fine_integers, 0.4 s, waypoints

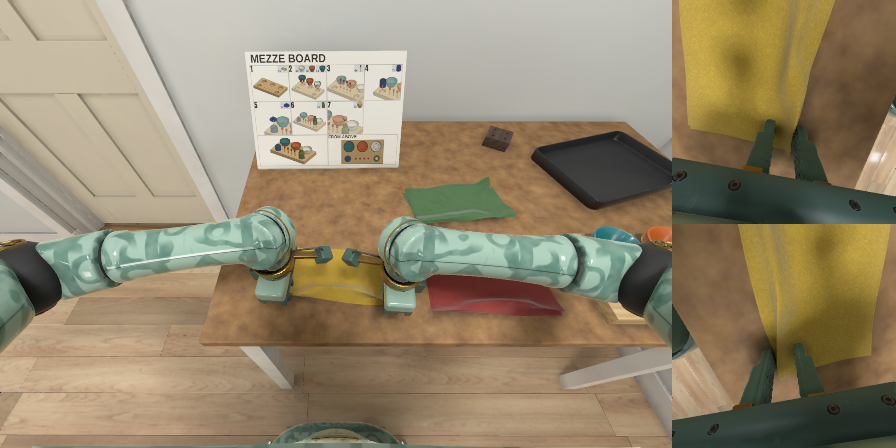R 378 -107 14, 8 -1 -100, 99 -7 8, 24. L 397 103 14, 8 -1 -100, -99 9 -8, 22. Base. Head 0 52. Camera 149 0 545, 62 0 -78, 0 -100 0
37819,-10682,1368,22553,21025,808,2351,39674,10267,1363,-20807,22843,-953,2151,0,0,0,10,9012

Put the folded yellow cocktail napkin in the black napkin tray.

38198,-10683,1223,22589,20877,904,1777,40087,10188,1218,-20854,22819,-1020,1749,7,49,0,12,9012
